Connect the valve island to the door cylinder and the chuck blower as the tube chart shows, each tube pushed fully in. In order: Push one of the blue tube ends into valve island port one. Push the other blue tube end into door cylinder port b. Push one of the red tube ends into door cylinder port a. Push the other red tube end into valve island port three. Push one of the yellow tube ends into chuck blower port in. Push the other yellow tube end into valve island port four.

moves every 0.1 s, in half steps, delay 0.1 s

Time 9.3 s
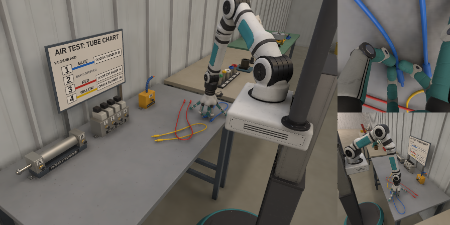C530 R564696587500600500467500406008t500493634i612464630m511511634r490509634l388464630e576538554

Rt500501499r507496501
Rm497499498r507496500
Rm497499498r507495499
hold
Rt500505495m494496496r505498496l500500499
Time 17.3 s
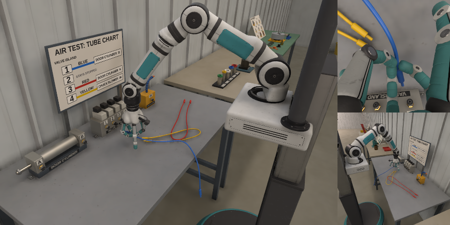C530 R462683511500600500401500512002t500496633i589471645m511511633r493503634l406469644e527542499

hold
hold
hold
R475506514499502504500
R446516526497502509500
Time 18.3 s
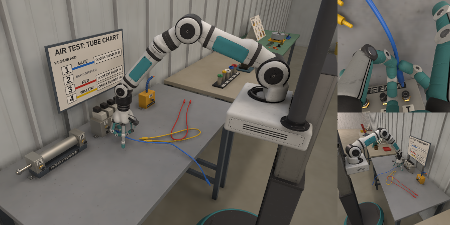C530 R447688518492600498401493515002t500496633i589471645m511511633r493503634l406469644e522553503

R497498503500500503500
hold
hold
hold
hold
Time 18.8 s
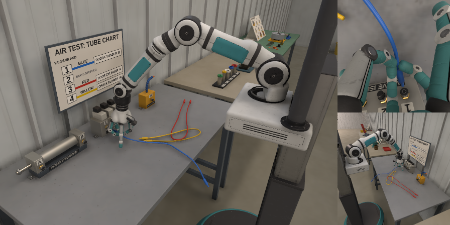C530 R444688519490600498402491515002t500496633i589471645m511511633r493503634l406469644e522554504

R494490506
R489486509499502499500
R490490510
R493500507
R497502506
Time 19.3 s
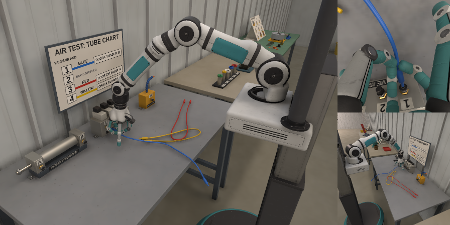C530 R442687520491600497402492516002t500496633i589471645m511511633r493503634l406469644e521555504

R497502506
R496502504
R496502504
R497498506503500506500
R499494504507500513500
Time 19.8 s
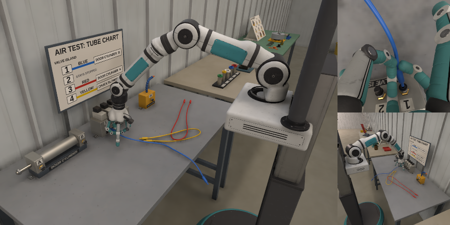C530 R441688521491600497402492516002t500496633i589471645m511511633r493503634l406469644e521558505

R500490503514500520500
R500488503517500525500
R500488503517500528500
R497490503516500527500
R497492500510500518500
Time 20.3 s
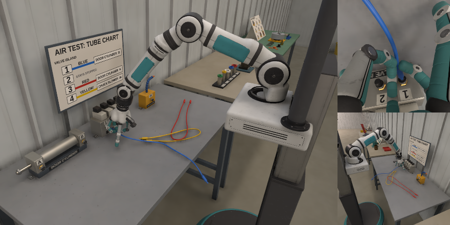C530 R439686522473596509405472514002t500496633i589471645m511511634r493503634l406469644e523550502

Rt500511490m491492492r511492491
Rt500513488m491491490r512490489l495498496
Rt500514486m490489488r513489487
Rt500516484m489488486r514487485
Rm489488487
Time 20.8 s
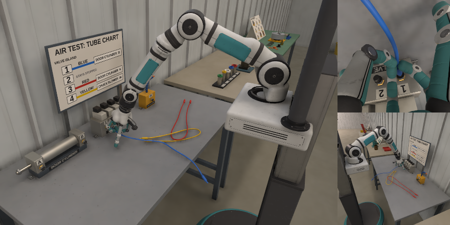C530 R439686522466593513407464512002t500496633i589471645m510510633r493503634l406469644e524548501

R497496506t500518482m488487485r515486483
R494496509t500518481m487486484r515485483
R490496510
R489496511
R489494511
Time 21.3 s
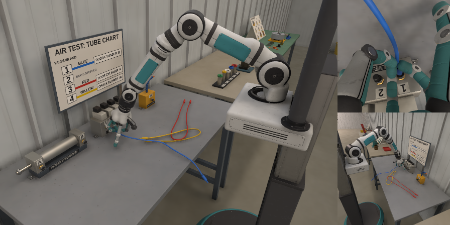C530 R438686523466593513407464512001t500496633i589471645m510510633r493503633l406469644e524549501

R486492511
R486492511t500519481
R486494511
R489496511
hold
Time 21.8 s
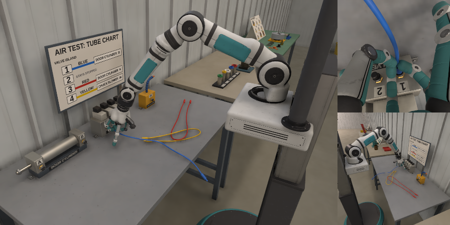C530 R436685524466593513407464512001t500495633i589471645m510509633r493502633l406469644e523550502

hold
hold
hold
hold
R501496501
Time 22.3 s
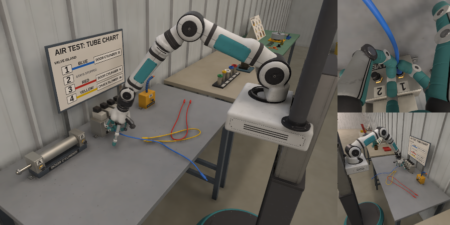C530 R436685524466593513407464512001t500495633i589471645m510509633r493502633l406469644e523550502

R510498496
R507500499
R501498504m488487485r514486484l495499497
Rt500512487i506498497m490490489r510491489l489497493
Rt500500495i516495491m495497495r503501495l485496489
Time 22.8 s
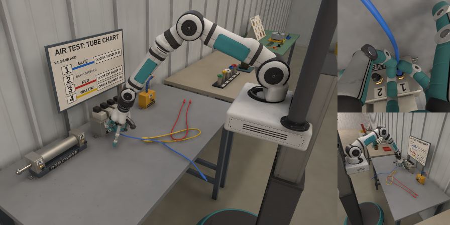C530 R437685523465593513407464512001t500495633i589471645m510510633r493502633l405469643e523549502

Rt500490499i515495491m499502499r497509499l490497492
Rt500489500i514495490m499504499r497510499
Rt500490502i510496491m497505500r497509501l495498495
Ri508497493r499508502l494498495
Rt500500501r500507502
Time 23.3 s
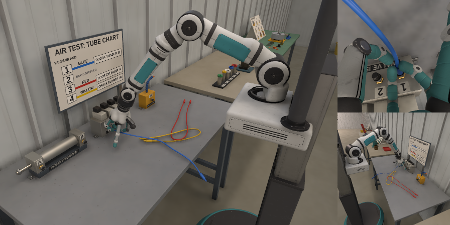C530 R437685524466593513407464512014t500484632i608465633m511512633r490509631l392465633e523549502

Rt500499500m499504500r500509502
R504492499t500498500m499505500r500509502
R508486497t500498500
R511472494t500496500m501506499r499508501
R517464491t500498500m502501500r499501500
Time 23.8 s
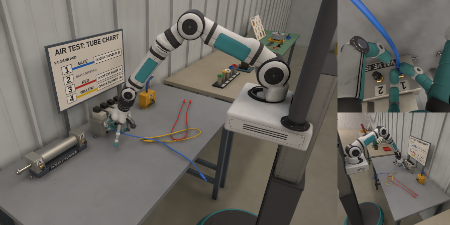C530 R437684523465593513408464512024t500481633i613463629m510517633r489519633l387463629e524548501

R517454491t500495500m504502500r497500500
R518454493t500493500m505504501r496501500
R511470497r496502499
R504488499t500496500m503503500
hold
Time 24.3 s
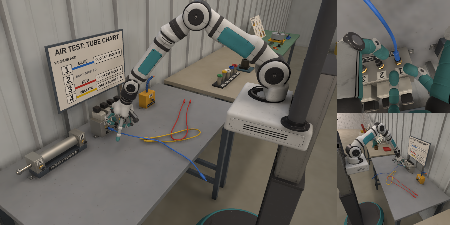C530 R441674521465593513408464512037t500473633i613463629m515522633r485522633l387463629e528539500

hold
R530490493499502496500
R561484481497504494500
R589484470497506492500
R609492461494508486500
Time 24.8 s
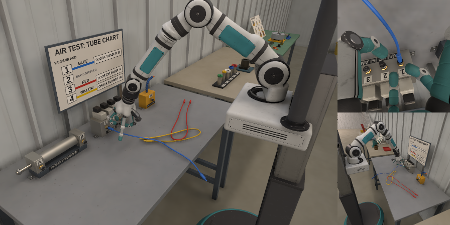C530 R446673520468594512407466514040t500472633i613463629m516523633r483523632l387463629e531535499

R619498457493510484500
R621502457491512483500
R621504460490512482500
R621506460490512482500
R620508458490510482500
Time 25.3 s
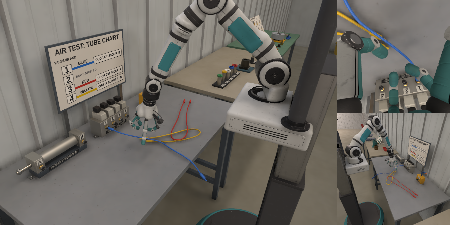C530 R477673509482598509405480524040t500472633i613463629m516523633r483523632l387463629e540523495

R620510458490510482500
R619514460490510484500
R612518461491510486500
R588522471494508489500
R559522480496504493500
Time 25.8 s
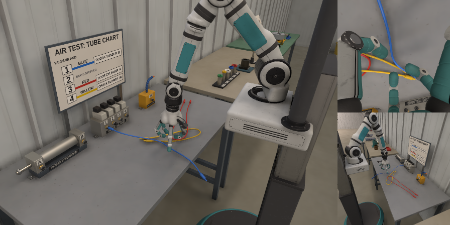C530 R509676498497600502406496534040t500472633i613463629m516523633r483523632l387463629e546518492

R530514490
R511504497
hold
hold
R501526499
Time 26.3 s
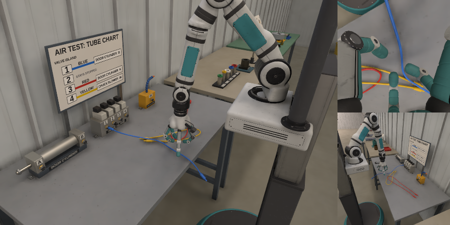C530 R517680496500600500407500536040t500472633i613463629m516523633r483523632l387463629e545519492

R501552496
R500564494500498500500
R500558497
R501544499
R503530500
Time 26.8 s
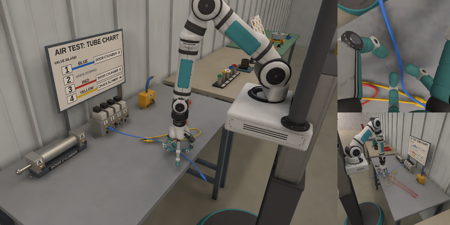C530 R516693495500600500406500535040t500472633i613463629m516523633r483523632l387463629e535529492

R501514501
R504504501
hold
hold
R501500501
R501502501t500502500m499498500r501499500
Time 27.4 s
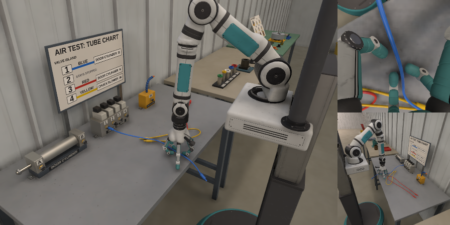C530 R517696494500600500406500535040t500472633i613463629m516523633r483523632l387463629e532533493

R501502501t500506500m497496500r503496500
Rm497496500
R503500500t500504500m497496500r503496500
Rt500504500m497496500r503496500
Rt500504500m497496500r503496500
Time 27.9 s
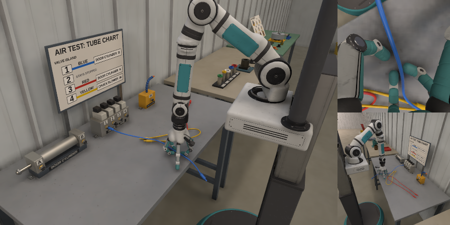C530 R516697495500600500406500535030t500478632i613463629m513519632r486519632l387463629e531533493

Rt500504500m497496500r503496500
Rt500504500m497496500r503496500
Rt500504500m497496500r503496500
Rt500504500m497496500r503496500
Rt500504500m497496500r503496500
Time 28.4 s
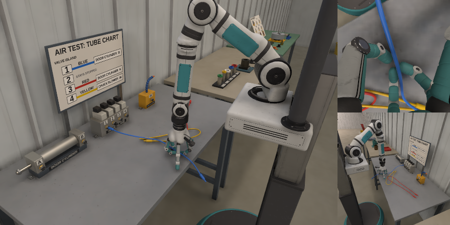C530 R516697494500600500406500535016t500484632i613463629m509513632r490513632l387463629e531533493

Rt500504500m497496500r503496500
Rt500505500m497496500r503496500
Rt500505500m497496500r503496500
Rt500505500m496496500r504496500
Rt500505500m495496502r504496501
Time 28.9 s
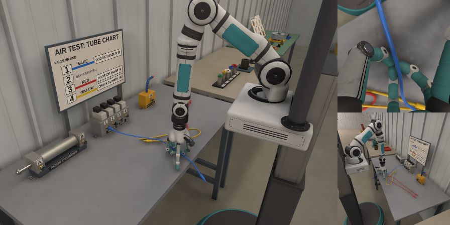C530 R516697495500600500406500535003t500491632i613463629m506507633r493508633l387463629e531533493

Rt500505500m495496501r505495501
R506494500t500505500m494495500r506495500
R506490500t500507499m494495498r507495498
Rt500506495i499500501m494496496r506496496
Rt500514486i496502504m489489488r511489488l503501502
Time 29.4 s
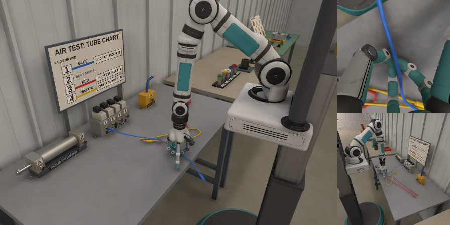C530 R517695495500600500406500535000t500494636i613463629m506505638r494505638l387463629e532532493

Rt500520479i494502505m485483481r515483481l505502505
Rt500521477i494502505m484482478r516482478l506502505
Ri494502505r516482479l506502505
Ri494502505m484483479l506502505
R499486499500508500500i494502505l506502505
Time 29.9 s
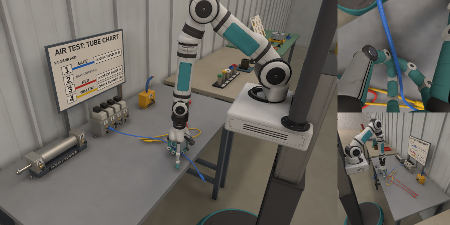C530 R516695494500600500406500535000t500495635i606465635m506503636r494503636l394466635e532532493

R493460496500522500500i494502504l506502504
R480444486499536501500l504501503
R460442475499550501500l503501502
R443450464500560500500i496501502l503501502
R433464459500564500500i495502503l501500500
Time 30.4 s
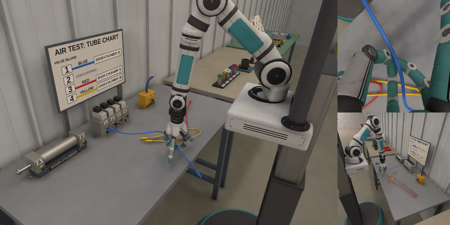C530 R512685491499600500418500558000t500495635i598468641m506503636r494503636l400468640e539524489

R428478457500568500500i495502503l501500500
R428492457499570499500i495501502l502500501
R428502457499570501500l504501502
R428514457499570501500i497501501l504502502
R432526458499568501500i498501501
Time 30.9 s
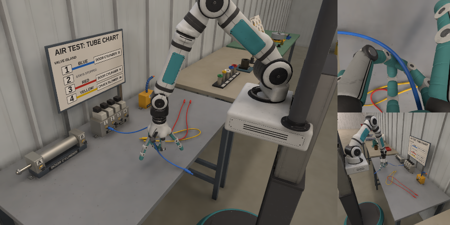C530 R492681479500600500468500595000t500495635i591470644m506503636r494503636l404469642e537526481

R439542462499564501500l503501502
R453552471499556501500l504501502
R473554482499542501500l503501501
R490540493500528503500
R499518499l501500500
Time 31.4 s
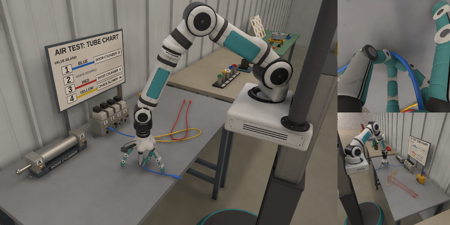C530 R478692470500600500521500598000t500495635i589471645m506503636r494503636l410471645e527540476

R503510500500504503500
hold
hold
hold
Rt500518480i502500499m486485482r514485482l502495501
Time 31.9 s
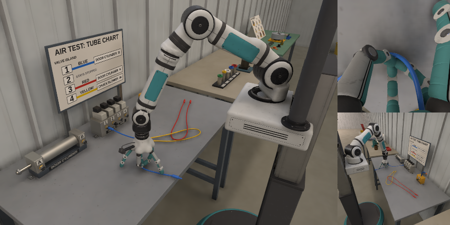C530 R477694470501600498526501597000t500495635i590471645m506503636r494503636l407475643e526542476

Rt500512487i508498496m489491488r510490488l494492496
R501498501t500500495i515495492m497501494r503500494l488490491
R504482501t500500498i520493486m497501497r503501497l484489489
R504454501504502504500t500497498i515495488m499504497r501503497l482490486
R504428501t500493499m501505498r499505498l491496492
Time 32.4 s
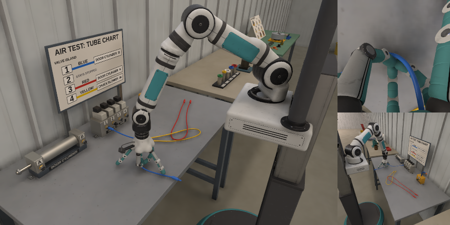C530 R477692470501600499527501596000t500493633i606465635m507505634r494505635l393465634e526541476

R503418503t500491499i507498493m503507498r497507498
R504424501t500490501i504499496m504509500r495509500l498500498
R501452501t500490501m506511500r494509500
R503482500t500489500i504499496m508512500r494510500
Rt500491500i504499496r495508500
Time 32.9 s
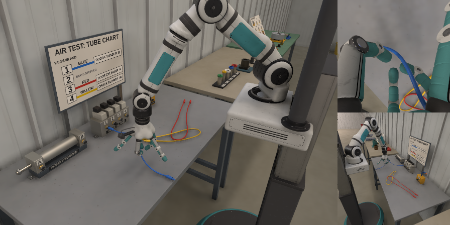C530 R477675470500600500527500596025t500479633i609465633m512517632r488516632l389464631e535529477

Rm503504500
Rr498503500
hold
hold
R500498503t500497500m502502500r498503500
R497498506t500499500m501500500r499500500
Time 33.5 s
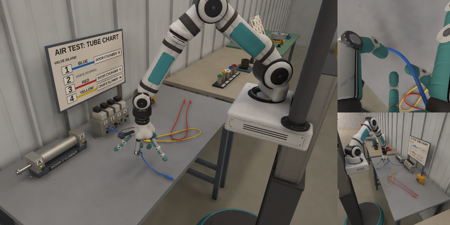C530 R477675470500600500527500596040t500472633i609465633m516523632r484523632l389464631e535529477

R497496509t500497500m502503500r498503500
R496496510t500497501m500501500r499500500
R496494510t500497502m502503502r498503502
R496494510t500496504m501502501r499501501
R496488510m503504504r497504504
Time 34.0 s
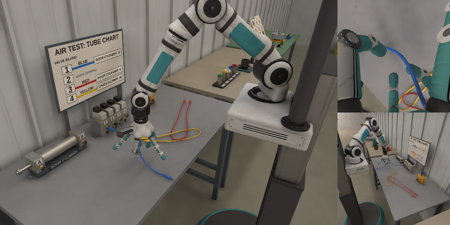C530 R475675472500600500527500596047t500468634i609465633m518525633r482525633l389464631e535529478

R496484513t500495505m504506507r496506507
R494478514t500496504
R493472516
R492462514
R494456514
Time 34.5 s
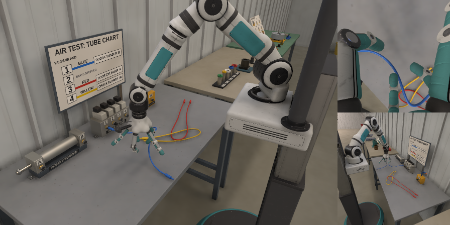C530 R473671475500600500527500596061t500462640i609465633m523532640r477532640l389464631e536527480

R497454511
R500456508
R500468503
R501486501
hold
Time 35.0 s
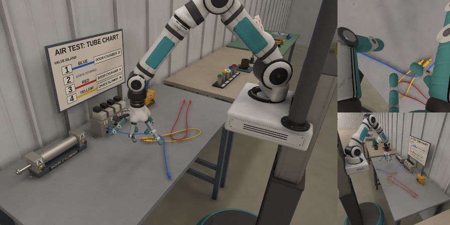C530 R472660477500600500527500596062t500462640i609465633m523532640r477532641l389464631e541522481

hold
R510500499500482500500t500501499i504498496m500499499r501499499l498500498
R517502494500464500500t500504495m498496495r503496495
R524504490500448500500t500507492m496493492r505493492
R528506489500436500500t500509494m497496494r503496494l498499498
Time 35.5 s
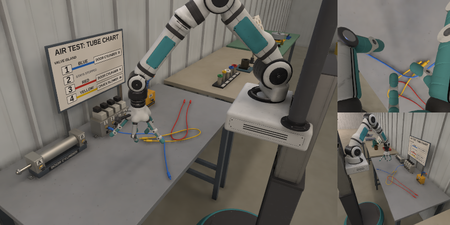C530 R473660477500600500514500599058t500463638i610464632m522530639r478530639l389465631e541521481

R528506489500430500500t500501498m497496497r503496497
R527506490500428500500m497497499r502497499
R525506491500428500500t500498500
R525506491500428500500t500501499l498499498
R524506490500428500500t500503499
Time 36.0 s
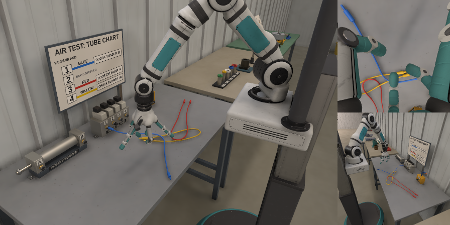C530 R480662474500600500453500588044t500468633i610464632m517524632r483524633l389464631e543520479

R525506491500428500500t500502500
R523506491500428500500t500503499i502500499m498497498r502497498l500500499
R523506491500428500500t500499500i503499498m500499500r500499500l499500499
R521506493500428500500t500502500
R521506493500428500500m501501501
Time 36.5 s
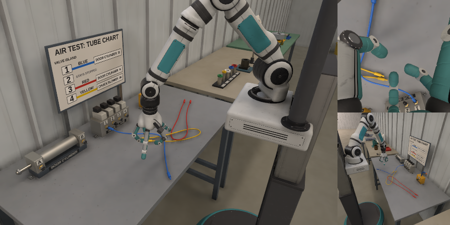C530 R485665471500600500408500539039t500471632i611464630m516522631r484522632l390464632e545519478

R523506491500428500500l497499497
R523506491500428500500
R521506493500428500500
R521506493500428500500
R521508493500428500500
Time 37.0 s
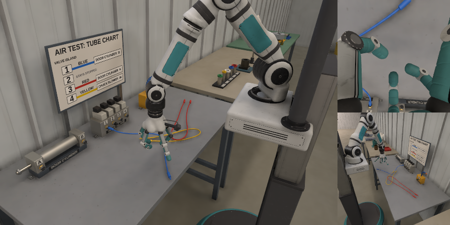C530 R491667469500600500404500473039t500472632i612463630m516522632r483522632l389464631e545518477

R521508493500428500500
R520508491500428500500
R521510493500428500500
R521512493500428500500
R521512493500428500500
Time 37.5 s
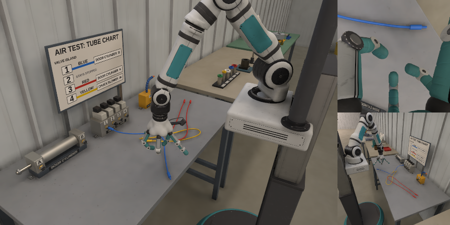C530 R496670467500600500442500418039t500472632i612463630m516522632r483522632l389464631e546518475

R523512491500428500500
R521514493500428500500
R520516491500428500500
R518518493500430500500
R517520494500430500500
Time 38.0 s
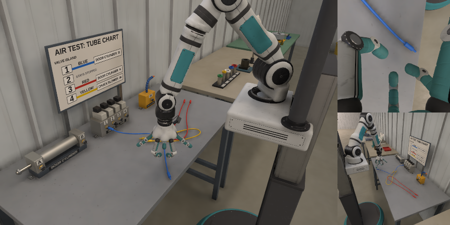C530 R500674465500600500506500400039t500472632i612463630m516522632r483522632l389464631e544519473

R516522496500434500500
R511520497500446500500
R508514500500462500500
R504506501499480501500
hold
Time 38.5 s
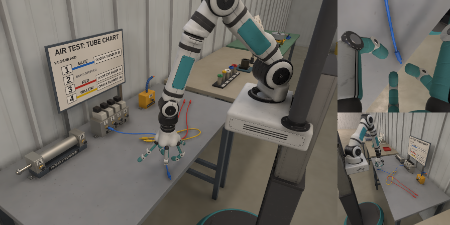C530 R503679463500600500556500417039t500472632i612463630m516522632r483522632l389464631e541522472

hold
hold
R496524499
R491552497500498500500
R493564499
